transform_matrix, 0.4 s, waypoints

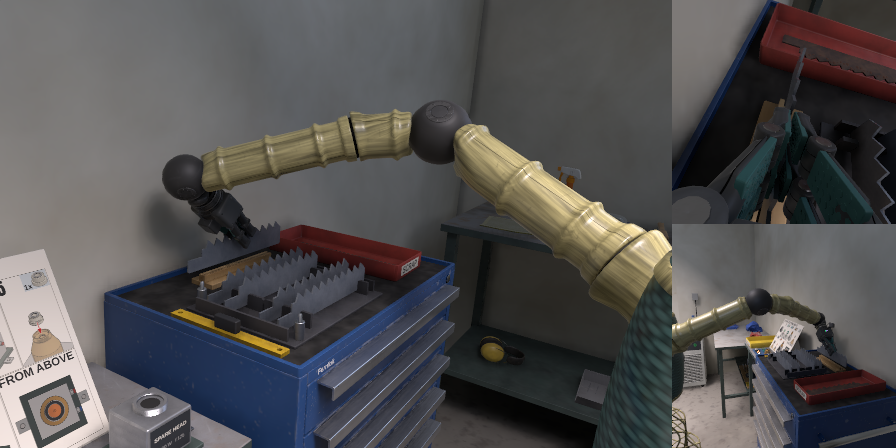R 923 -406 1047, -9 -76 -64, -99 12 0, 3. Base. Camera 264 624 1398, 38 -89 -25, -91 -41 7
matrix: -0.082 -0.992 -0.094 0.923 -0.638 0.125 -0.760 -0.406 0.766 -0.002 -0.643 1.047; gripper: 0.003
base: 0.000 0.000 0.000

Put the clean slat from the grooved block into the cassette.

matrix: -0.093 -0.992 -0.083 0.869 -0.637 0.123 -0.761 -0.382 0.765 -0.018 -0.644 1.106; gripper: 0.000
